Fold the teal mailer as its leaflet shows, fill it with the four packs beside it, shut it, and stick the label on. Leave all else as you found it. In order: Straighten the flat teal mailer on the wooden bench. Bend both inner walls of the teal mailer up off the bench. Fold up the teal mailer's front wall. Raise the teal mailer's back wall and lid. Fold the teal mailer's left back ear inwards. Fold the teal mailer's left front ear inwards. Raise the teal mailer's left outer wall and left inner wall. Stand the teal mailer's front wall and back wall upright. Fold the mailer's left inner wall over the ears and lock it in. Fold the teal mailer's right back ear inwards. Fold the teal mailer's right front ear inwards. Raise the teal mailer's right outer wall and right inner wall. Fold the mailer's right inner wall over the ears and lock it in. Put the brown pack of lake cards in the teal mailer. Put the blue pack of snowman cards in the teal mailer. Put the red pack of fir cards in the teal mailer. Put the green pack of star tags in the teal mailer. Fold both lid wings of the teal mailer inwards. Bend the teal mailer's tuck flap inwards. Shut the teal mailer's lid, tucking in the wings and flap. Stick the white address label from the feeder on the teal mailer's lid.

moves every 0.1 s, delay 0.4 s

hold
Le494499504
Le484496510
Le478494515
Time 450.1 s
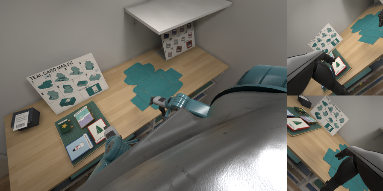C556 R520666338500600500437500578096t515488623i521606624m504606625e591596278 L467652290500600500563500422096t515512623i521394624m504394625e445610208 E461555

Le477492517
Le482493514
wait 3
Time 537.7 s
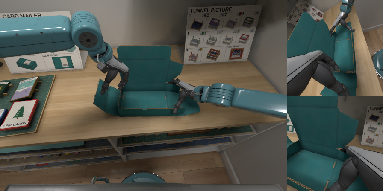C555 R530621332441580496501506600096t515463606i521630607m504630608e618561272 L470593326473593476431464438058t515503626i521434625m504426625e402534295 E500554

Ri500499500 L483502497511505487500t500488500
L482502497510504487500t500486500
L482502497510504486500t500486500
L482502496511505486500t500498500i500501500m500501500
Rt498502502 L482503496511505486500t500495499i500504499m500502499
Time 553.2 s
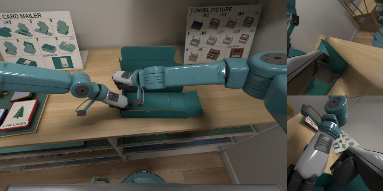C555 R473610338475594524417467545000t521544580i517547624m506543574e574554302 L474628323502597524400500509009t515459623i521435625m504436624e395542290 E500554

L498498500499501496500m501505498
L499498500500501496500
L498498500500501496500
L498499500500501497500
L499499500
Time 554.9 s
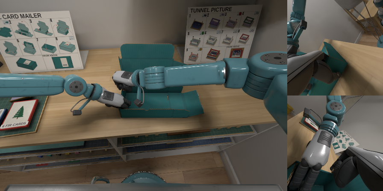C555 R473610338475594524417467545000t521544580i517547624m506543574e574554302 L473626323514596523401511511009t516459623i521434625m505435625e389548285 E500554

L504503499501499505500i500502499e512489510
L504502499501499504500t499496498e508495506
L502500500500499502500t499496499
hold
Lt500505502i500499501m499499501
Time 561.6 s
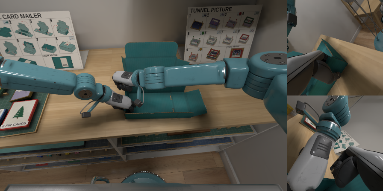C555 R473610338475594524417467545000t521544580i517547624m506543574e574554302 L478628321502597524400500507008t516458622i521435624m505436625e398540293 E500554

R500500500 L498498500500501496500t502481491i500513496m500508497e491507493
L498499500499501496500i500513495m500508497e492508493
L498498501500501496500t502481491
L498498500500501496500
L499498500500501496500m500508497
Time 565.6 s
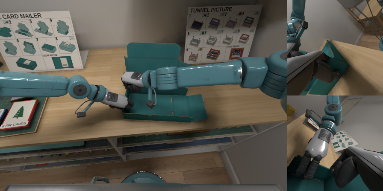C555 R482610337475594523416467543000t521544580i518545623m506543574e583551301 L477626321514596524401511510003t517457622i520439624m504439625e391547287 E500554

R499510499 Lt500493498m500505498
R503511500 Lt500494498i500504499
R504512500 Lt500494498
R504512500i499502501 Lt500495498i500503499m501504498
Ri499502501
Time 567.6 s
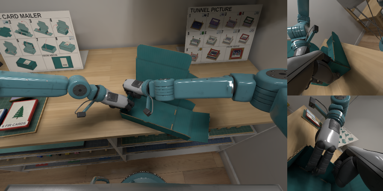C555 R483619336477594525420467550000t521544580i517550625m506543574e582562298 L477626321514596524401512510007t514459623i521438624m505436626e391547287 E500554

R492484500i500496499 Lt505477489
R494480500i500499500 Li499511496
R496476501i500502501
R496477500
R497486500498498498500 L499500501500499500500t505477489
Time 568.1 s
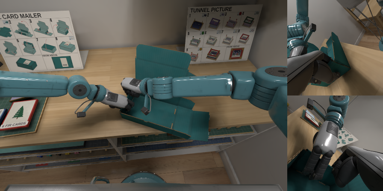C555 R481617336477594525420467550000t521544580i517546624m506543574e581561298 L477626321514596524401511510005t515458623i521440624m505436625e391547287 E500554

R498496500496495495500 L497500501
R498502501495494494500 L496500502500498500500
R498502501495494495500e487473507 L495500502
R499502500495494495500 L495500503
R499502500495494495500 L495500503500498500500
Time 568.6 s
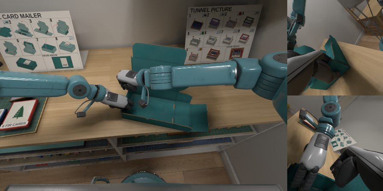C555 R478607336478595523418469549000t521544580i518547624m506543574e579553301 L477626321513596524401511509004t515457623i521440624m504437625e391547287 E500554

R499503500495494494500 L494501503
R498502501495494494500e483480502 L494500503500498500500
R498501501495494495500 L494500503
R498502501495495495500 L495501502499498499500
R499502501495495495500 L496501502
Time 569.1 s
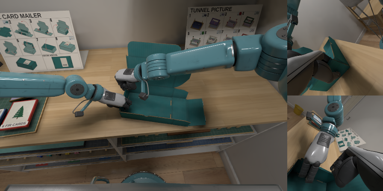C555 R478608336486598513411482541000t521544580i518547624m506543574e573539304 L474626323513596524401511507004t516457623i521439624m504438625e390547285 E500554

R498502500495494495500e491503501 L497500502500499500500
L498500501
hold
hold
hold
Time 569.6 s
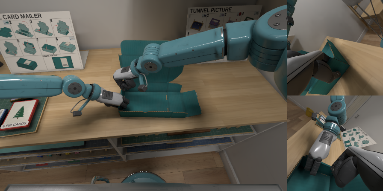C555 R478609336495600503406494533000t521544580i518547624m506543574e565533305 L472626324513596524401512504003t517457623i521439624m504438625e388548284 E500554

Ri500501500
Rt499500508i498509503
Rt498493528i497528505
Rt495469542i497542503
Rt495451535i499548497
Rt496451517
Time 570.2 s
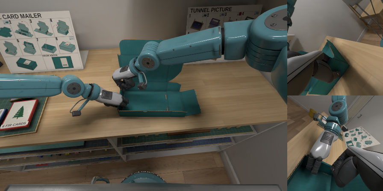C555 R477609336496600501405496531000t521544581i518547624m506543574e564533305 L471626324512596524401512504003t517457623i521439624m504439625e388547284 E500554

Rt499470502
Rt500487498
Rt500494499i500504499
hold
R500507499 Lt501483492i500509497m500509496
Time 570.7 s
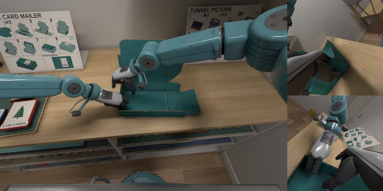C555 R477609336496600501405496531060t515496625i515601625m506544574e564533305 L471626324512596524401512504003t517457623i521439624m504439625e388547284 E500554

R500519499 Lt501486494i500507498m500507497
R500525500 Lt500489495i500505498m500506497
R500522500 Lt500491497i500504499
R501516500 Lt500492497m501506498
R502512500 Lt500493498i500504499m501505498
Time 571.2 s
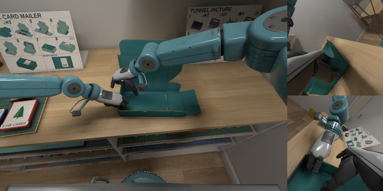C555 R477610336496600501405496531072t515488623i515605624m506544574e564534305 L471626324512596524401512504003t517457623i521439624m504439625e388548284 E500554

R503509501 Lt500494498i500503499
R504510500
R505512500499500499500 L500501501
Lt500494498
Li500503499m500505498
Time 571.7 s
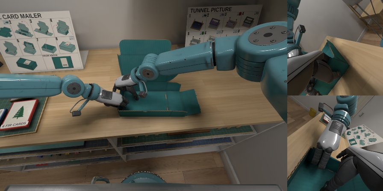C555 R478620336496600501405496531072t515488623i515606624m506543574e562541305 L471626324512596524401512504005t517458623i521438624m504438625e388547284 E500554

Lt499495498
hold
Rm501500502
hold
L499501502
Rm500499502
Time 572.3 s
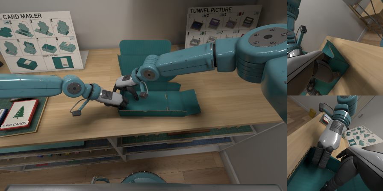C555 R478621336494600503405494530072t515488623i515606624m506544573e563542306 L471626324512596524401512504005t516458623i521437624m504438625e388548284 E500554

hold
Rm500499502
Rm500499502 Li500502500m500505498
hold
hold
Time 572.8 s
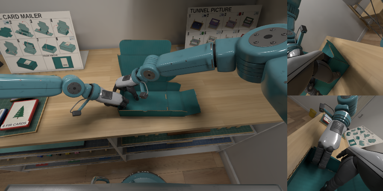C555 R478621336494600503405494530072t515488623i515606624m507544573e563542306 L471626325512596524401512504005t516458623i521437624m504438625e388548284 E500554

Rm500500502 Li500503499
Lt500493497i500505498m500506497
R503510499 Lt500490496i500507498m500507497
R502511498
R502513497 Lt500490496
R503516497
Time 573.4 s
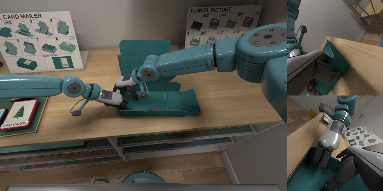C555 R478621336494600503405494530072t515487623i515606624m506543574e563542306 L471626325512596524401512504005t516457623i521437625m504437625e388548284 E500554

R504518496
R504520496e500515499
Rm499501502 L500500502
Rm499501503
hold
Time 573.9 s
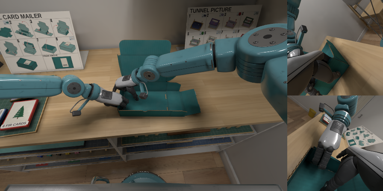C555 R477621336494600503405493531072t515487623i515606624m507543574e563542306 L471626325512596524401512504005t516457622i521437625m504438625e388548284 E500554

Rm500501504
R505519495m500501505 Lt500494498i500504499m500505498
R505521495 Lt500499500i500501500m500501500
R505522496 Lt500501500i500499500m500499500
R505524496m500501505 Lt500501500i500499500m500499500
R506524496
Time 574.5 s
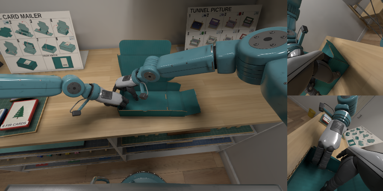C555 R477621337493600504405492531072t515487623i515606624m506543572e564543306 L471626325512596524401512504005t516457622i521437625m504438625e388548284 E500554

R506524496m500501506
hold
hold
Lt500499499
Li500502500
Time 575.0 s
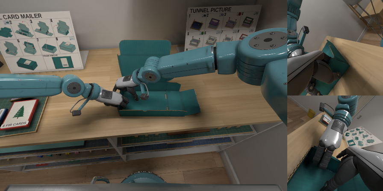C555 R477621337492600505405491530072t515487623i515606624m506543573e564543306 L471626325512596524401512504008t516459623i522436625m504436626e388548285 E500554

Li500503500m500501500
Li500504500
Lt500498500
Rm499500504 Li500504499
hold
L499502503t499497499
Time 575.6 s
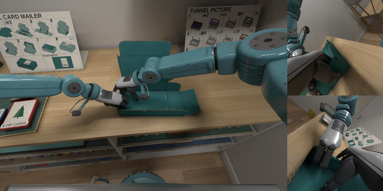C555 R477621337491600505405490530072t515487623i515606624m506543575e564544306 L471626325512596524401512504008t516460622i522437625m504437626e388548284 E500554

Rm500500503 Li499504499
L498502502
hold
Rm500500502 Li500505498
L499502503t500497499i500506498m500501500
R504516497 Lt500505499i500500498m500495499
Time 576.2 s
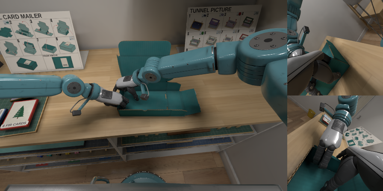C555 R477621337492600505405491530072t515487623i515606624m506543575e564544306 L471626325512596524401512504007t516459623i522438625m504437626e388548284 E500554

R502508498 Lt499518500i499492499m500490499
R500497499 Lt499528500i499484499m500485499
R498485500m501500501 Lt499528501i499476499m500484500
R497471500m501500499 Lt500523502i500478501m500482501
R500464499m500500498e504476500 Lt500518501i500483501m500483500
R513469496500502500500e516473498
R529479492501505502500e531474495 Lt500506500
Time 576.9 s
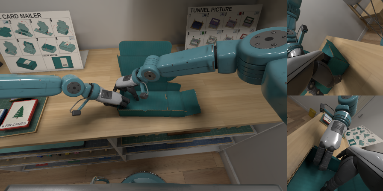C555 R478620336495600502405494531072t515487623i515606624m506543576e564543305 L471626325512596524401512504029t515473623i521431624m504428625e388548283 E500554

R539485490501507503500e539478492
R540486489501507503500e543481488
R539486488501507503500
R539486488500507503500
R539486489500507503500
